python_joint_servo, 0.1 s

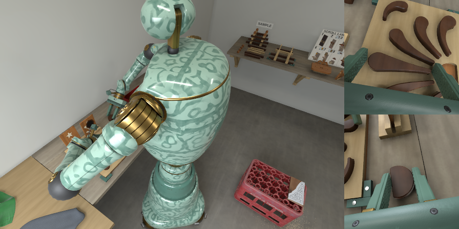R joints 73 27 -125 64 -12 34 -124, 487 -97 823, 8 74 -67, 99 -11 0, 36. L joints 46 39 -82 85 -85 49 -95, 370 74 829, -13 -74 -66, -99 17 0, 108. Torso joints 414. Base. Camera -159 528 1667, 25 -66 -71, -93 -38 3
right.servo_j([1.274, 0.475, -2.179, 1.124, -0.211, 0.587, -2.167])
right.gripper.move(0.036)
left.servo_j([0.802, 0.678, -1.437, 1.489, -1.476, 0.861, -1.665])
left.gripper.move(0.108)
torso.move(0.414)
base.move(0.000, 0.000, 0.000)

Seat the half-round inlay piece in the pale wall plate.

right.gripper.move(0.025)
left.servo_j([0.816, 0.706, -1.440, 1.544, -1.492, 0.855, -1.618])
